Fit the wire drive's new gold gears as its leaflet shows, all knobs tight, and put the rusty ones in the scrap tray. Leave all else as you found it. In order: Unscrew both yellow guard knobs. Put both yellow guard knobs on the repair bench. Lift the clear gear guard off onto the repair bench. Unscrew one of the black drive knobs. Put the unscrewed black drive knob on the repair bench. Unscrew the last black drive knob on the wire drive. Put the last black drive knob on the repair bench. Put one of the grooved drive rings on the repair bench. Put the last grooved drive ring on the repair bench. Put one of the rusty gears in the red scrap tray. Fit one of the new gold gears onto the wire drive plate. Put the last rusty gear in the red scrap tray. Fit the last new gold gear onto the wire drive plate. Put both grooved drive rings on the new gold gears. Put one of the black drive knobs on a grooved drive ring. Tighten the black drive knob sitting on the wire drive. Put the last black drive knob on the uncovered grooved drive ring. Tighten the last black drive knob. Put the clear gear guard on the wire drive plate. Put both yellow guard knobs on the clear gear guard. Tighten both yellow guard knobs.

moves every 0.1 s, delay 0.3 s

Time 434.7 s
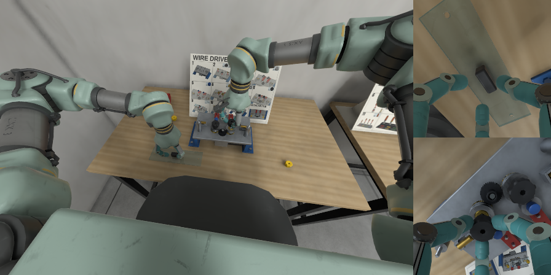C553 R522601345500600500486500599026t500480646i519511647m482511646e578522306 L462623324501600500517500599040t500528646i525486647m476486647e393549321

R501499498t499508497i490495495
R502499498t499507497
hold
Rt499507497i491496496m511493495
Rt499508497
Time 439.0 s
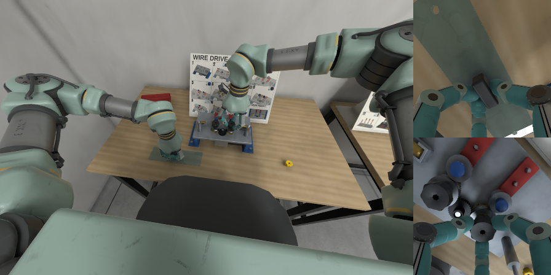C553 R522604345500600500595500470025t500480646i518510646m482510646e579527308 L462630324500600501516499599009t500518645i506492643m495492642e395553323

R501500499500579500500t499514494i482490491m519489490 L500472498
R501500499500579500500t499512494i483491491m518490491 L499458497t500474485i487519487m513520487
R501500499500579500500t499511495i485491493m516491492 L497442495
R501500499500578500500t499510495i486492493m515491492 L496432494t500473484i488520487m511520487
R501500499500578500500t499510496m515491493 L495427493499501500500
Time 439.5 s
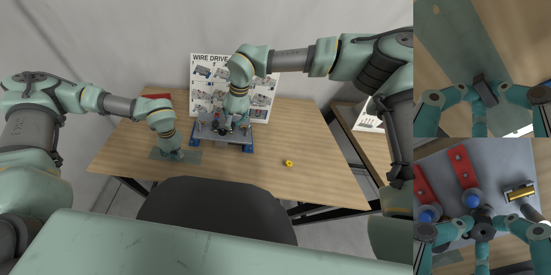C553 R522604345500600500532500405025t500481646i518511646m482511646e581529308 L462626324500600501516499599009t500519646i506493643m495493643e394549322

R501500499500578500500t499510496i486493493m514491493 L495430493
R501500499500579500500t499511496i485493493m516490492 L496443494i489520488m510521488
R501500499500579500500t499511495 L498458495
R502500499500578500500t499511495 L499475496t500473483i490520488m509521488
R502500499500578500500t499511495i485494493m514491493
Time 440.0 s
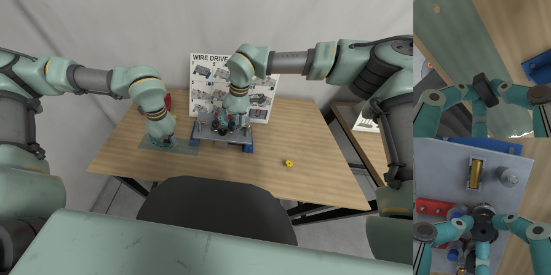C553 R523604345500600500434500425026t500480646i519511646m482511646e582533308 L460600322500600500517500599009t500519646i506493643m495493643e390534318

R501500499500578500500 Lt500472483i491521488m508522488
R501500499500575500500
R501500499500555500500t499510496m515489492 Li492521489m507522489
R501500499500532500500
Li493521489m506522489
